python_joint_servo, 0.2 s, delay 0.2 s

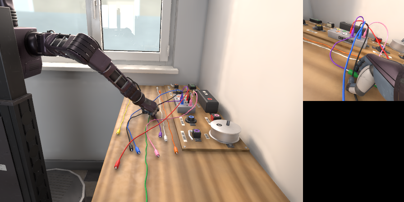R joints 81 130 -127 99 13 -15 131, 124 -628 -1, 44 4 -90, 9 -100 0, 9, tips 15 23 90, 15 54 90, 5 37 63, -8 34 56, -18 33 50. Torso joints 614. Base. Camera -790 -745 420, 93 11 -36, 13 -99 3
arm.servo_j([1.413, 2.274, -2.218, 1.722, 0.227, -0.256, 2.283])
arm.gripper.move(0.009)
arm.move_thumb(0.015, 0.023, 0.090)
arm.move_index(0.015, 0.054, 0.090)
arm.move_middle(0.005, 0.037, 0.063)
arm.move_ring(-0.008, 0.034, 0.056)
arm.move_little(-0.018, 0.033, 0.050)
torso.move(0.614)
base.move(0.000, 0.000, 0.000)

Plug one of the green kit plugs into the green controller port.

arm.servo_j([1.419, 2.269, -2.224, 1.712, 0.226, -0.252, 2.284])
arm.gripper.move(0.012)
arm.move_thumb(0.014, 0.023, 0.090)
arm.move_index(0.014, 0.058, 0.093)
arm.move_middle(0.005, 0.036, 0.063)
arm.move_ring(-0.008, 0.034, 0.055)
arm.move_little(-0.017, 0.033, 0.050)
